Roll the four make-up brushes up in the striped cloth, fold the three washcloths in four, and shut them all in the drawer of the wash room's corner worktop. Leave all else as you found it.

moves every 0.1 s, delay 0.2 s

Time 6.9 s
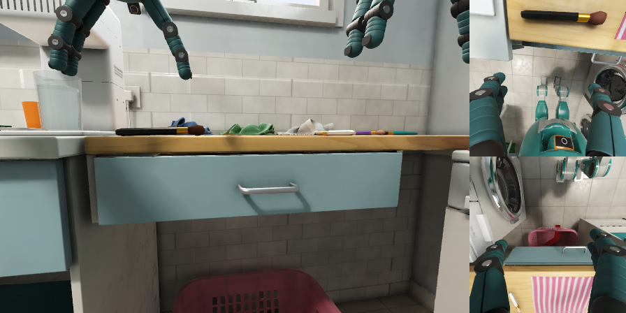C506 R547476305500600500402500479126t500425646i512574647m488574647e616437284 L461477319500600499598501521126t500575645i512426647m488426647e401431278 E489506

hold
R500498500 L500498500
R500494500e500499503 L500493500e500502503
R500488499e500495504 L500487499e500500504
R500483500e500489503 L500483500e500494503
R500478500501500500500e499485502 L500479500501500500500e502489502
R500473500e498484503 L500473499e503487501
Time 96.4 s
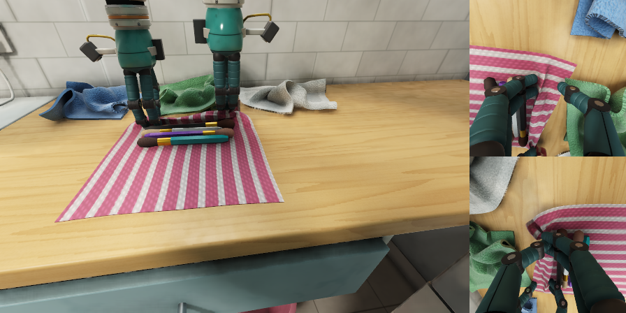C535 R499535342499600506514506401000t500498644i512498646m488499645e564476300 L463542344500600499486501599028t500523646i512478647m488478647e436470276 E489535

L501502495t500495500i500504500m500504500
L500502495t500499500i500501500m500501500
L500502496t500490496i500508497m500508497
L500502497t500481492i500515494m500515494
Lt500479490i500516493m500516493
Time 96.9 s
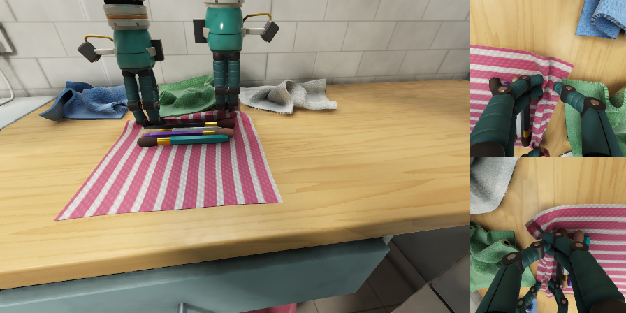C535 R499534342499600506514506401000t500498644i512498646m488499645e564476300 L463542342500600498486502599016t500518645i512485647m488485647e433470276 E489535

Lt500488495i500510496m500510496
Lt500496499i500504499m500504499
Lt500500501i500501501m500502501
Lt500502502i500500501m500500501
Lt500503502i500499501
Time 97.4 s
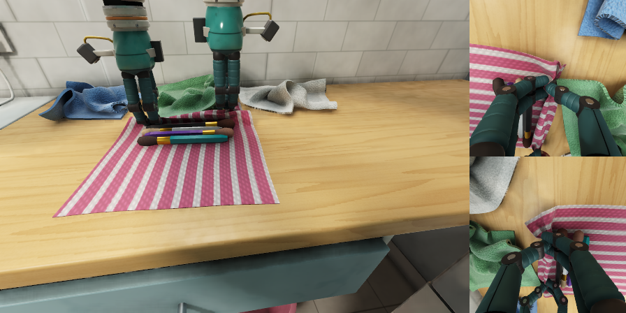C535 R499534342499600507514507401000t500498644i512498646m488499645e564476300 L463542341500600498486502599000t500505641i512494644m488493644e433470276 E489535

Lt500503502i500499501m500499501
Lt500503502i500499501
Li500498501m500498501
Lt500503501
Li500499501m500499501
Lt500502501
Lt500494498i500506498m500506498
L500500500t500485493i500512494m500512494
Lt500479488i500518491m500518491
Lt500481489
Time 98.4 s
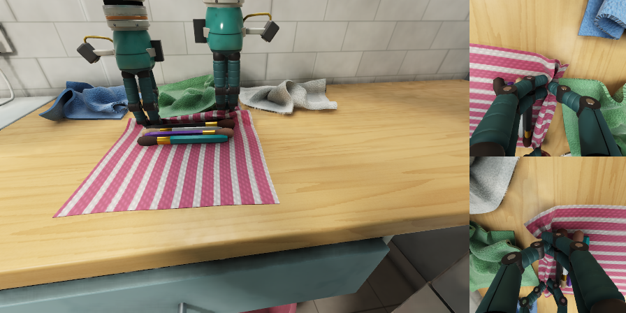C535 R499534342499600506514507401000t500498644i512498646m488499645e564476300 L463542341500600498486502599001t500509644i512492646m488492646e433470276 E489535

hold
L500499500
hold
hold
hold
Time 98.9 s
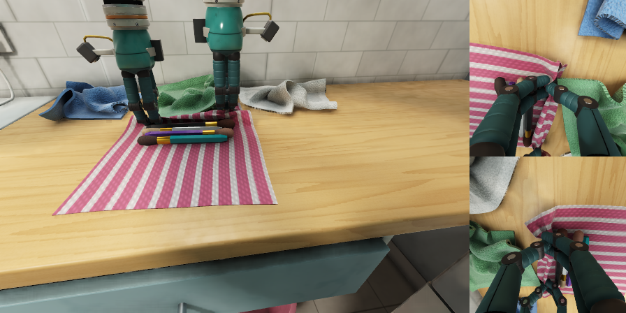C535 R499534342499600506514507401000t500498644i512498646m488499645e564476300 L463542341500600498486502599000t500505643i512495644m488495645e433469276 E489535

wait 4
L500499499
L500497499
L500496499501500500500
L500496499502500500500
L500495498502500500500
L501494497502500500500
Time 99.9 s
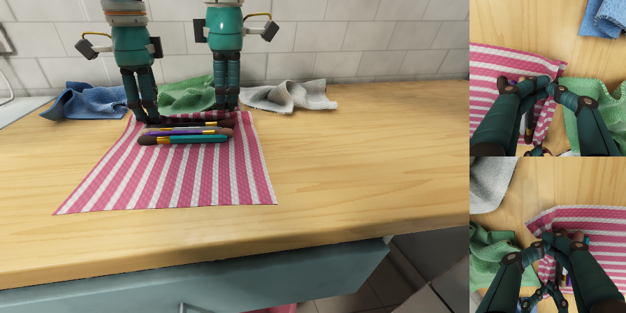C535 R499534342499600506514507401000t500498644i512498646m488499645e564476300 L463541341500600499486501599000t500505643i512495644m488495645e432469275 E489535

L501493497502500500500
L501493496503500500500
L501493495503500500500
L500494495502500500500
L501495496502500500500
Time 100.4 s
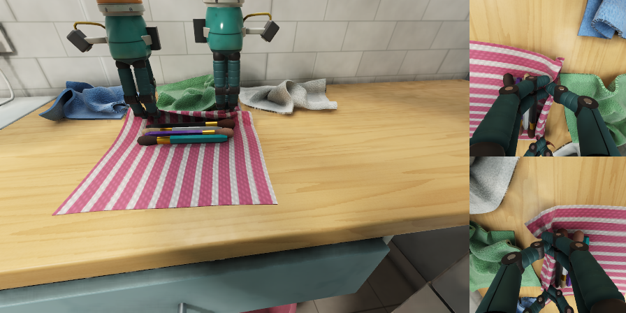C535 R499534342499600506514506401000t500498644i512498646m488499645e564476300 L464537339500600504486496599000t500505643i512495644m488495645e427465274 E489535

L501495497
L501497498501500500500
L500498499
hold
hold
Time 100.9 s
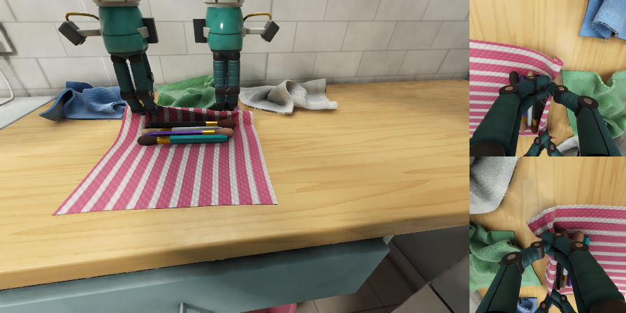C535 R499534342499600506514506401000t500498644i512498646m488499645e564476300 L464535337500600507486493599000t500505643i512495644m488495645e423463273 E489535

hold
hold
hold
hold
Rt500506496i500495497m500496497
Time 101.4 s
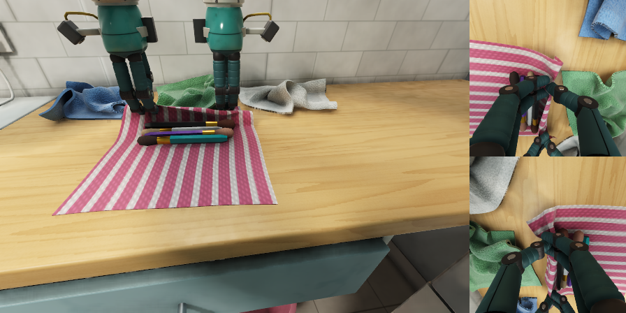C535 R499534342499600506514506401000t500498644i512498646m488499645e564476300 L464535337500600507486493599000t500505643i512495644m488495645e423462273 E489535

R501499500t500490500i500512500m500512500
R502498500t500480501i500525501m500526501
R503497500499500500500t500475502i500529501m500523501
R503497501t500479502m500521501
R504497501499500500500
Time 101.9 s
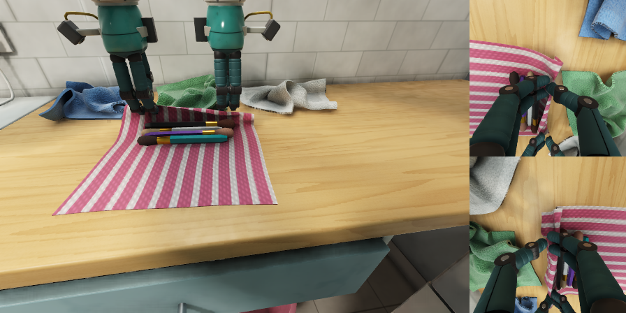C535 R499534342499600506514506401000t500491643i512507646m488508645e565476300 L464535337500600507486493599000t500505643i512495644m488495645e423462273 E489535

R506498500499501500500
R507499500498501500500
R508500500498501500500
R508500500498502500500
R509500500
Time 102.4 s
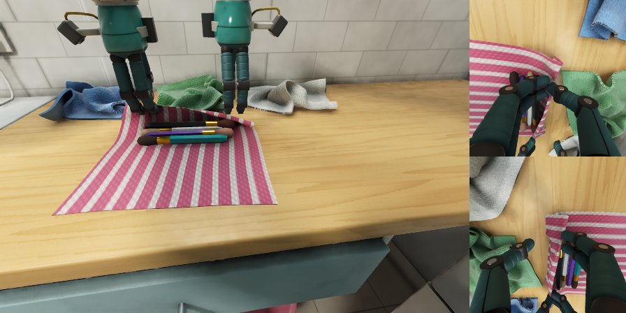C535 R502533342499600504513504401042t500470645i512529647m488529646e566475300 L464535337500600507486493599000t500505643i512495644m488495645e423462273 E489535

R509500500499502499500
R508500499498502499500
R507502499
R505504500
R503506500e502500500
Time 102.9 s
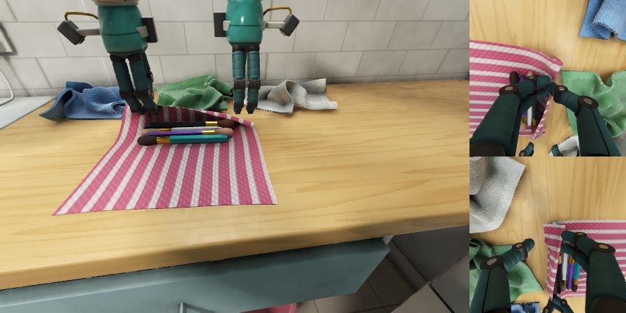C535 R507533342500600501509501400042t500470645i512529647m488529646e569475300 L464535337500600507486493599000t500505643i512495644m488495645e423462273 E489535

R502508500499501500500e501500500
R500508500
R500510500500500500500
R500509500
R500509500
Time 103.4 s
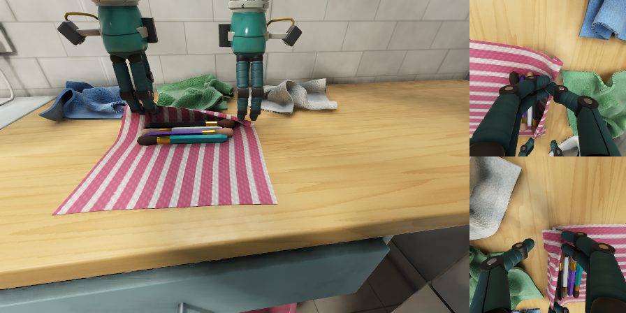C535 R508537342500600500508499400042t500470645i512529647m488529646e571476300 L464535337500600506486494599000t500505643i512495644m488495645e423463273 E489535

R500507500
R500506500
R500504500
hold
R500501500
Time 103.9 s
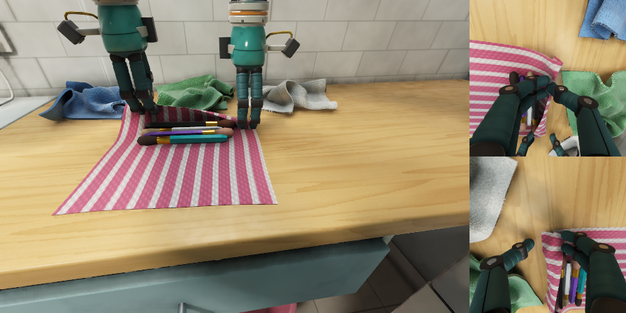C535 R508541342500600500509500400042t500470645i512529647m488529646e570478300 L464535337500600507486493599000t500505643i512495644m488495645e423462273 E489535

hold
hold
hold
R500500501496500500500t500505500i500495500m500495500
R500500501493500500500
R499500502495500500500t500505500i500495500
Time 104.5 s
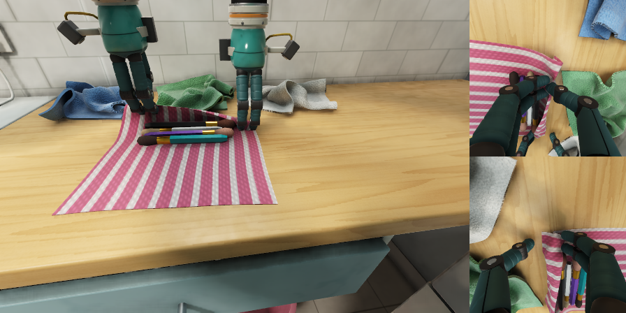C535 R508541342500600500509500400042t500470645i512529647m488529646e570479300 L464535337500600507486493599000t500505643i512495644m488495645e423462273 E489535

R500500503t500505500i500495500m500496500
R500500503t500504500i500495500m500496500
R499500503t500504500i500495500m500496500
R499501503t500504500i500495500m500496500
R500501503t500504500i500495500m500496500
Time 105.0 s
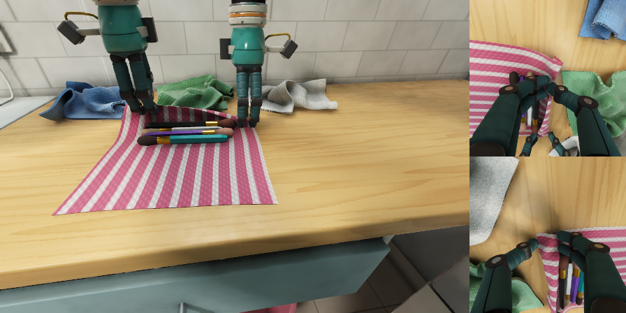C535 R508541343500600493509493401028t500477645i512522647m488523646e567479300 L464535337500600507486493599000t500505643i512495644m488495645e423462273 E489535

R500500503t500504500i500495500m500496500
R500500503t500504500i500495500m500496500
R500501503t500504500i500495500m500496500
R499501503t500504500i500495500m500496500
R499500503t500504500i500495500m500496500
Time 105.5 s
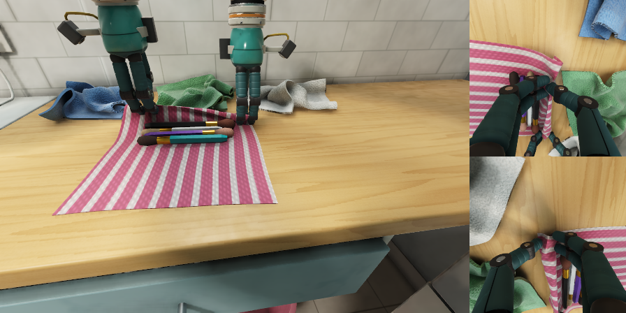C535 R508541345500600493509493401015t500484645i512515647m488517646e565479300 L464535337500600507486493599000t500505643i512495644m488495645e423462273 E489535

R500500503t500504501i500495500m500496500
R500501503t500504501i500495500m500496501
R500501503t500504500i500495500m500495500
Rt500505500i500494500m500495500
Rt500505500i500494500m500494500
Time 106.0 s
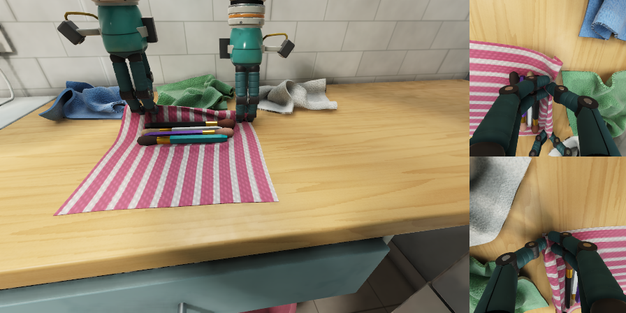C535 R508541347500600493509493401003t500490645i512508647m488512647e563479300 L464535337500600507486493599000t500505643i512495644m488495645e423462273 E489535

Rt500505500i500494499m500495500
Ri500498499m500494500
Rt500503499i500496498m500498499
Rt500514493i500487494m500490495
Rt500523487i500479490m500483491
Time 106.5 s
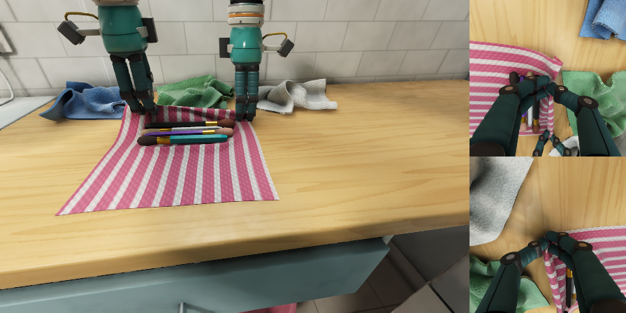C535 R508541347500600494509493401000t500493647i512506648m488507648e563478300 L464535337500600507486493599000t500505643i512495644m488495645e423463273 E489535

Rt500528482i500475486m500478488
hold
Rt500527483i500476487
hold
R500500501
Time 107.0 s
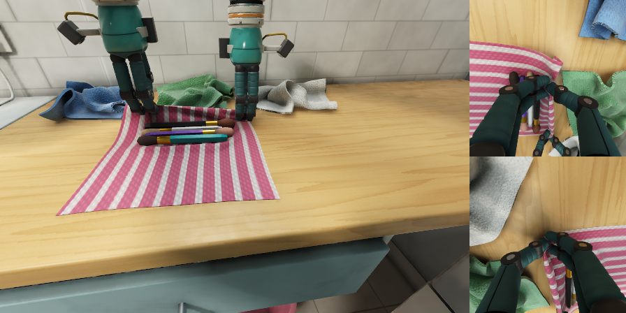C535 R508541347500600493509493401000t500495646i512504647m488505647e563478300 L464535337500600507486493599000t500505643i512495644m488495645e423463273 E489535

hold
R501499500
hold
R500499500
R500498499502499500500
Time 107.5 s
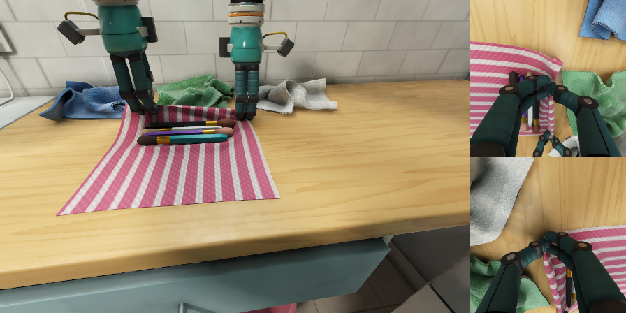C535 R508541347500600493509493401000t500495646i512504647m488504647e563478300 L464535337500600507486493599000t500505643i512495644m488495645e423462273 E489535

R500496499503499500500
R501495498504499500500
R500494497504499500500
R500494496504500500500
R500494495504500501500
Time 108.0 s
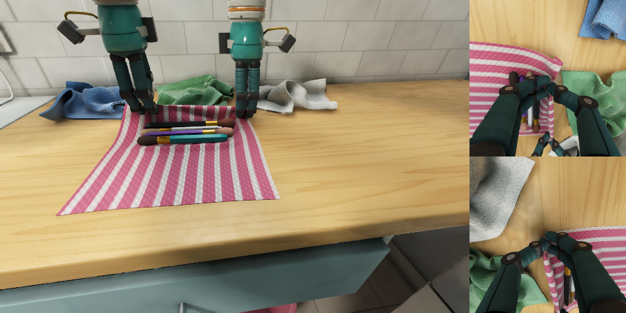C535 R508539346500600498510498401000t500495646i512504647m488504647e566478300 L464534337500600507486493599000t500505643i512495644m488495645e423462273 E489535

R501493494504500501500 L500500499501500501500
R500493493503500500500
R500494493503500500500 L501499497501500500500
R500495492503500500500 L501499495501501500500
R501496492503500500500 L500498494502501500500
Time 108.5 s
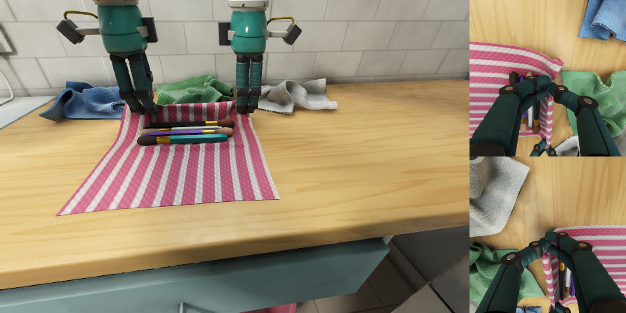C535 R508535343500600505510505401000t500495646i512504647m488504647e572476300 L464534337499600508486492599000t500505643i512495644m488495645e423462273 E489535

R501496492503500501500 L500498493503501500500
R501497492503500501500 L501498493503501500500
R501497492503500500500 L501499492503502500500
R500498492503500500500 L501499492503501500500
R501499492503500500500 L501499491503501500500
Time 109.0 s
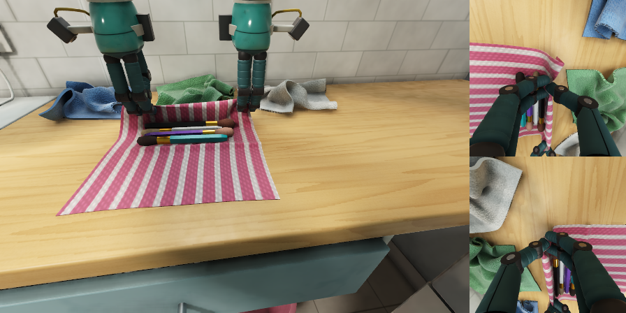C535 R509533339498599512510512401000t500495646i512504647m488504647e577475300 L465533333499599512488488599000t500505643i512495644m488495645e418460271 E489535

R501499491503500500500 L501499491503500501500m500516492
R501500491503500500500e507496499 L501500492503500501500
R501500491503500500500 L500501492503500500500
R501500492503500501500 L500501492503500500500
R500501493503500501500 L501500493502500500500
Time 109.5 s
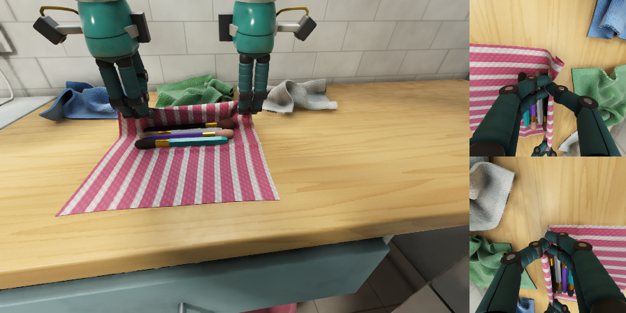C535 R509533334498598518510518402000t500495646i512504647m488504647e581474299 L465533329498598519490481598000t500505643i512495644m488495645e414458268 E489535

R501500495502500500500 L501500495502500500500
R501500497
R500500498501500500500 L500500499
hold
hold
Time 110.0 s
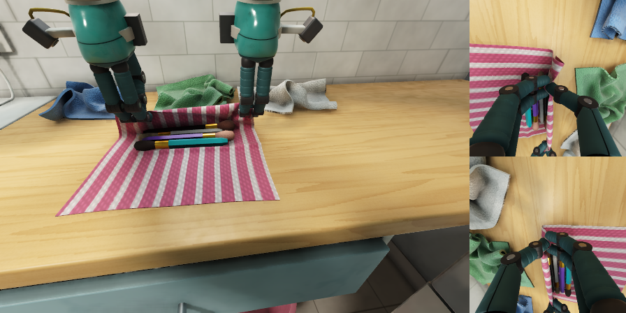C535 R509533331498598522510522403000t500495646i512504647m488504647e583474299 L465533326498597522490477597000t500505643i512495644m488495645e411457267 E489535

hold
hold
L500500499
R500501499501500500500 L500501499501500500500
R500501497503500500500 L500501497503500501500
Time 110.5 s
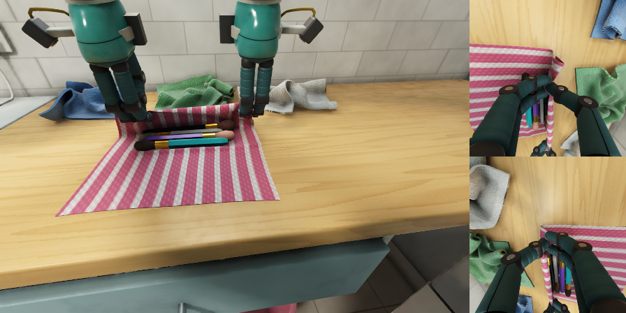C535 R509533331498597522510522403000t500495646i512504647m488504647e584474299 L465533326498597522490478597000t500505643i512495644m488495645e411457267 E489535

R501502496505500500500 L500502496505500501500e497495497
R501503495507500500500 L500502494506500501500
R501504493507500501500 L501502493507500500500
R501504493507500501500 L501503493507500500500
R501504493508500500500 L501503493507500501500
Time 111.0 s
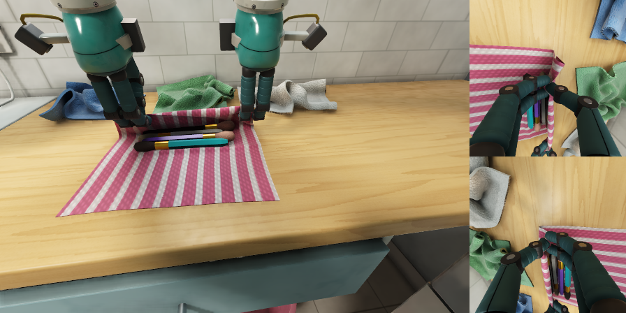C535 R510534329497595530510531405000t500495646i512504647m488504647e585475298 L465534324497595530490470595000t500505643i512495644m488495645e410456266 E489535

R500504494507500500500 L501503493507500501500
R500504494506500501500 L501503493507500501500
R501504494506500501500 L500503493506500501500
R501504494506500500500 L500503494506500500500
R500503495505500500500 L501502495505500500500
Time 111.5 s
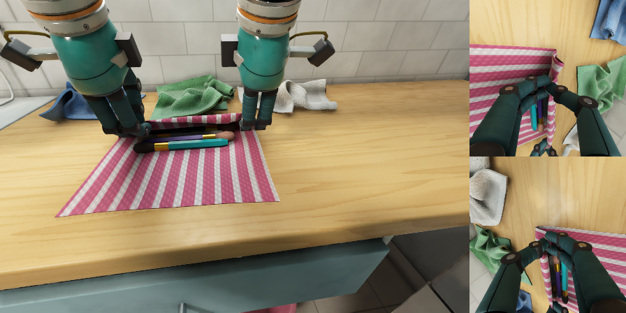C535 R510536326496590542509543410000t500495646i512504648m488504647e587477297 L466535321495590543491457590000t500505643i512495645m488495645e407456264 E489535

R500503496504500501500 L501501496504500500500
R500502497 L501501497503500500500
R500501499501500500500
hold
R500500500
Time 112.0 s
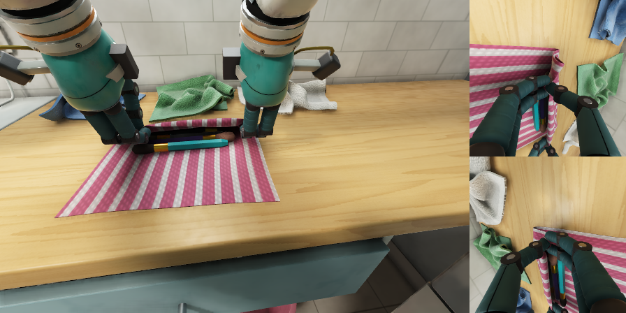C535 R510537324495587549509549413000t500495646i512504648m488504647e588479297 L466536319495587550491450586000t500505643i512495645m488495645e405458263 E489535

hold
L500500500
Rt500526484i500477487m500480489
Rt500518489i500485491m500487492 Lt500489493i500509495m500510495
Rt500501497i500500497m500501498 Lt500502500i500497500m500498500
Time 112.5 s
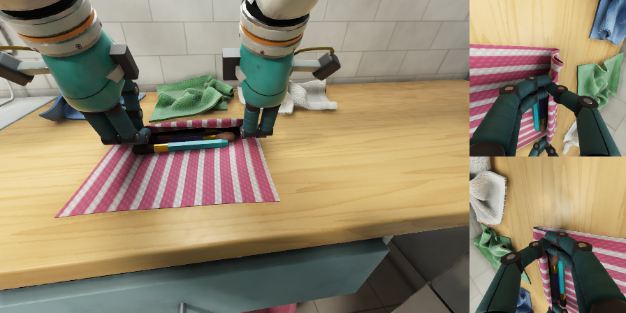C535 R510537324495587549509550414000t500495646i512504648m488504647e588479297 L466536319495587550491450586000t500505643i512495645m488495645e405458263 E489535

Rt500489500i500511499m500511500 Lt500512503i500489502m500489502
Rt500486501i500513500m500513501 Lt500513503i500487502m500488502
Rt500486501i500513500m500513501 Lt500511503m500490502
Rt500494500i500506500m500506500 Lt500505501i500496501m500496500
Rt500499500i500501500m500501500 Lt500501500
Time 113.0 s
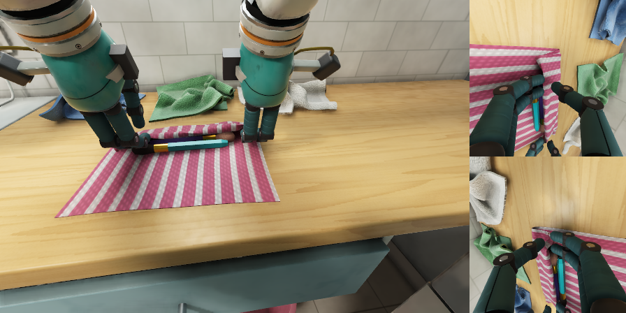C535 R510537324495587549509550414013t500484645i512514646m488514646e588479297 L466536319495587550491450586014t500516645i512485646m488485647e405458263 E489535

hold
Rt500501500
hold
hold
hold
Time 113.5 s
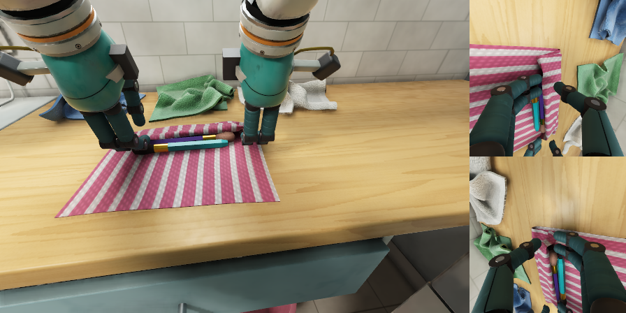C535 R510537324495587549509550414019t500481645i512517646m488517647e588479297 L466536319495587550491450586018t500518645i512483647m488483646e405458263 E489535

R500499500t500491500i500509500m500509500 Lt500509500i500492500m500491500
R500498500499500500500t500487500i500514500m500514500 L500499500t500517500i500484500m500483500
R500496500497500500500m500512500 L500498500498500500500t500515500
R500495500495500499500i500507500 L500497500497500500500i500488500m500486501
R499493501494500499500 L500497500496500500500i500490500m500489501
R497491501493500499500t500499500 L499496501495500500500m500491501e503492501
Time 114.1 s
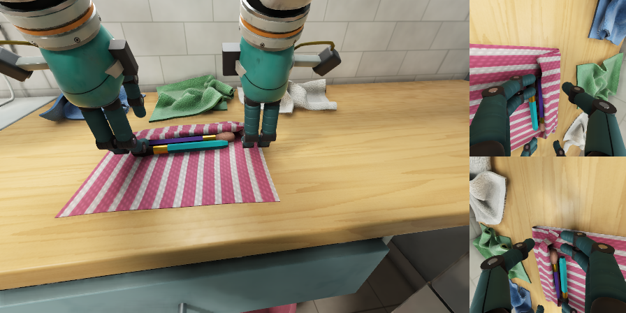C535 R510536324495588548509548413040t500471645i512528646m488528647e588478297 L466536319495587549491451587042t500532646i512473647m488473646e405457263 E489535

R494492500492500499500 L499495502494500500500i500498500m500493500
R490495500492499500500 L501495501492500499500i500502500m500499500
R485498499492499500500 L502497502490499499500m500503500
R481499499492500499500 L503500503489499499500m500505500
R479501499492500499500 L503502503489499499500
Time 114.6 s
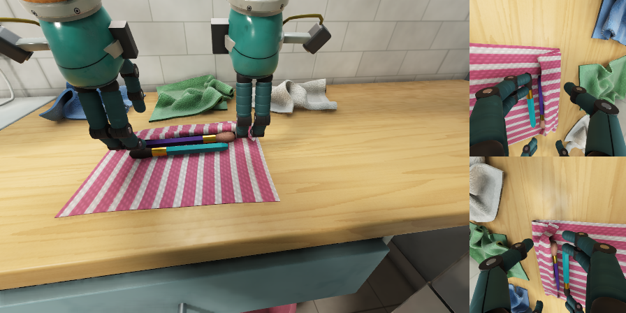C535 R507533324496594534510534407045t500468645i512530646m488531647e585475298 L466533319496593537490463592054t500535645i512465647m488462647e406454263 E489535

R480502498493499499500 L503503502489499499500
R482502498494499500500 L503504502490500499500
R486503499495499500500 L502505501493500499500
R491505500497500500500 L501505501496500499500
R496505500499500500500 L501505501498500499500
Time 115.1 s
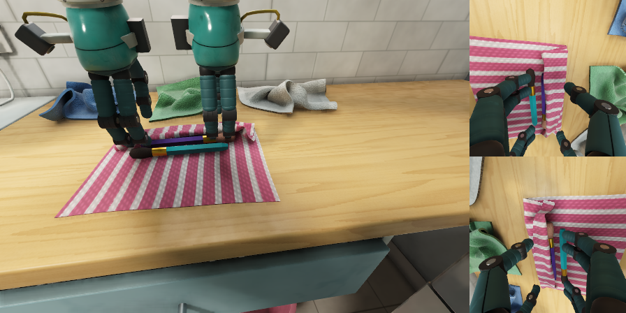C535 R497534322498598521512521403045t500468645i512530646m488531647e573476300 L468535320498598518489482598052t500535645i512466647m488466647e411456267 E489535

R499506500 L501505500
R500507500 L500506500
R500507500 L500506500
R500507500 L500505500
R500506500 L500504500
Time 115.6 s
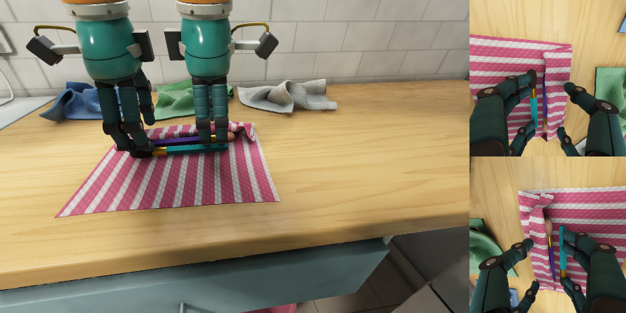C535 R495537322498598519512519403045t500468645i512530646m488531647e570478300 L468538320499599515488485598052t500535645i512466647m488466647e412458268 E489535

R500505500 L499504500
R500503500
L500501500
hold
hold
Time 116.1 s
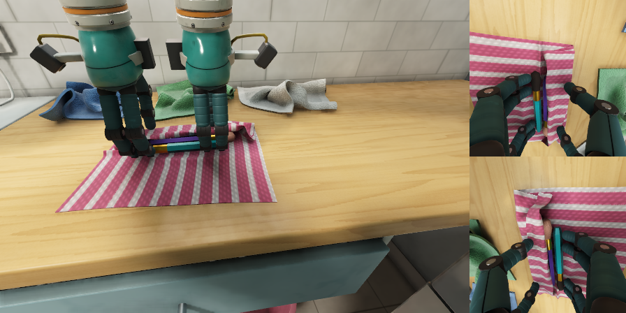C535 R495539322498598519512519403045t500468645i512530646m488531647e570479300 L468539320499599515488485598051t500535645i512466647m488466647e412459268 E489535

hold
hold
R500501500499500500500t500508500i500492500m500492500 L500500500498500500500t500492500i500508500m500508500
Rt500512500i500488500m500488500 L500501500497500500500t500488500i500512500m500512500
R501501499500500500500t500512500i500488500m500488500 L500501500t500488500i500512500m500512500
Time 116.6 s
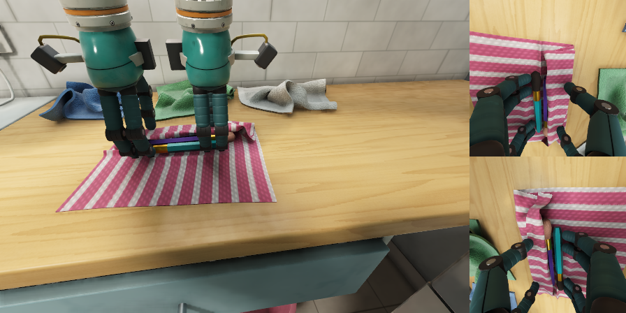C535 R495539322498598519512519403045t500468645i512530646m488530647e570479300 L468540320499599515488485598051t500535645i512467647m488466647e413459268 E489535

R501501498501500500500t500502500i500498500m500498500 L500501498501500500500t500488500i500499500m500512500
R500501497502500500500t500506498i500495498m500494498 L500502496t500497499i500504499m500503499
R500501497503500500500t500506498m500494498 L500501497502500500500t500494498i500507498m500505498
R501501497503500500500i500495499 L500501497502500500500i500509499
R501500497502500500500 L500500497502500501500m500504499
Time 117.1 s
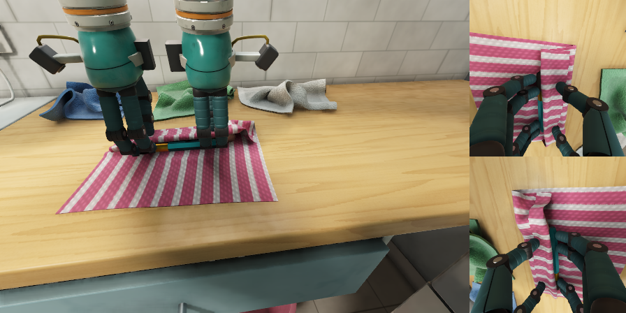C535 R495539321497598521512521403023t500480645i512519646m488520646e571479300 L469540319499599514488486598028t500522645i512475647m488480646e412459268 E489535

R500500497503500500500t500502500m500498500 L500500497502500501500
R500500497504500501500t500502500m500498500 L501500497503500500500m500502500
R500500497504500501500t500502500i500499500 L501500496504500500500t500498500i500502499
R500500496504500500500t500502500i500499500m500498500 L501500496504500500500i500502499m500502500
R500500496505500500500t500503499i500498500m500497500 L501500496504500500500t500497499i500503499m500502500e498495499
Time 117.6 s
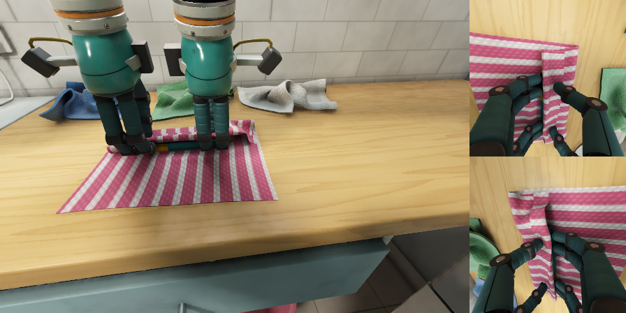C535 R495539319496596527512527404014t500485644i512515645m488515645e572479300 L469540317498598520488480597017t500517644i512482646m488484645e411458267 E489535

R500500497505500501500t500504499i500497500 L500500496504500501500t500496499i500503500m500503500
R500500498503500501500t500504498i500496499m500496499 L500500497505500501500t500495499i500504500m500503500
Rt500501500i500498500m500499500 L500500497506500501500t500495499i500504499m500504499
R500501500t500501500m500499500 Lt500495499i500505499m500505499
Ri500499500m500498500 Lt500495499i500505499m500505499
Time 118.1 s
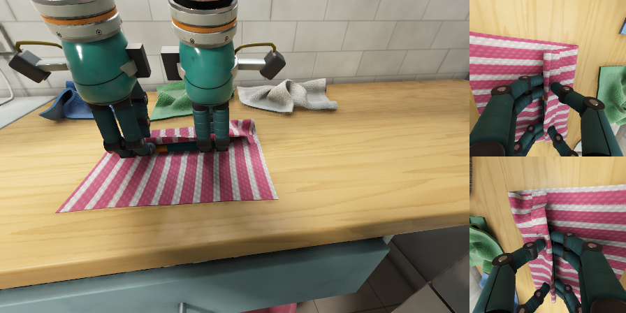C535 R495539318495594534511534407006t500489643i512512645m488512645e573480300 L469539315497596528489471595008t500512643i512486645m488488645e410456266 E489535

Rt500503500i500498500 L500500500t500495499i500505499m500505499
Rt500500501i500499500m500499500 Lt500495499i500505499m500505499
Rt500500501m500499500 Lt500499500i500502500m500501500
Lt500502501i500500501m500499501
Rt500499501i500501501m500500501 Lt500502501i500499501m500498501
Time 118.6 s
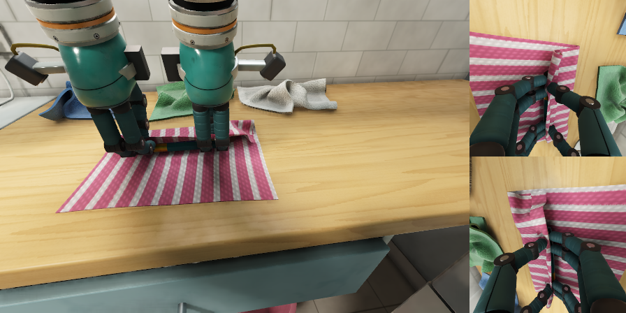C535 R495539318495594534512534407004t500490644i512510645m488511645e573480300 L469539315496595530489470595000t500507642i512491644m488493644e409456266 E489535

R501501501 Lt500503502m500498501
Rt500498501 Lt500502501
Li500499501m500499501
Lt500501501m500499501
Lt500502501
